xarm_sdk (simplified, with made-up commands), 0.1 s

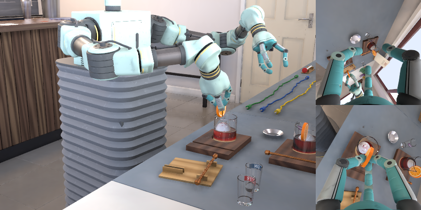R 549 -16 910, -10 60 -79, 99 15 -2, 5, tips 0 -15 147, 7 4 146, -7 4 146. L 562 326 989, 58 -27 -77, 68 68 27, 60, tips 0 44 146, 21 -12 147, -38 -23 147. Base. Camera 1202 -1074 1249, -63 72 -27, 75 66 0
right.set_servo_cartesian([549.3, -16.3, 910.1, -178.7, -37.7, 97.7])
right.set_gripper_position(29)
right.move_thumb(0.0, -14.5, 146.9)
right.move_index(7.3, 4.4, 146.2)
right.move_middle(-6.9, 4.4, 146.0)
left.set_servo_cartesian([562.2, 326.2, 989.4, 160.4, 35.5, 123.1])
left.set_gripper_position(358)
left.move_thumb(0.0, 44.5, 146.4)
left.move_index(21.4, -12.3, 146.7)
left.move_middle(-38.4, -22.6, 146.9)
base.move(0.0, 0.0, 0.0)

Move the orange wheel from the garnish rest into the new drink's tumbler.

right.set_servo_cartesian([550.7, -13.9, 895.6, -175.0, -37.3, 97.2])
right.set_gripper_position(0)
right.move_thumb(0.0, -6.3, 143.2)
right.move_index(3.6, -1.7, 143.1)
right.move_middle(-3.7, -2.3, 142.9)
left.set_servo_cartesian([562.3, 326.3, 989.3, 160.4, 35.5, 123.1])
left.set_gripper_position(359)
left.move_thumb(0.0, 45.0, 146.5)
left.move_index(21.7, -12.4, 146.6)
left.move_middle(-38.0, -23.0, 147.4)
